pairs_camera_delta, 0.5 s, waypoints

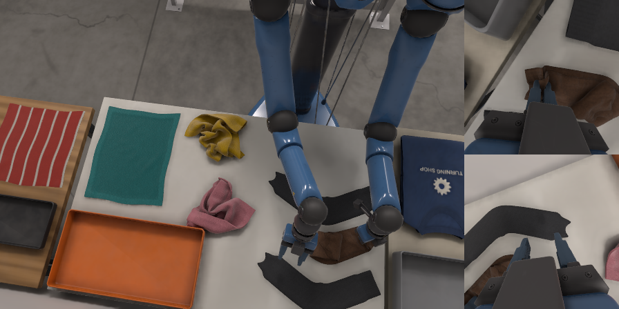R 183 320 1060, -16 75 65, -95 -29 11, 51. L 447 282 1145, 6 46 89, -95 31 -10, 9. Base. Camera 2039, -1 -32 -95

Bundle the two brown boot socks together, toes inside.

R: position x=-6 y=-1 z=-1 | L: position x=-4 y=-1 z=-10 rotation rx=-1.2 ry=+1.0 rz=+0.7 grip=-3 | base forward=+0 left=+0 turn_left=+0.0
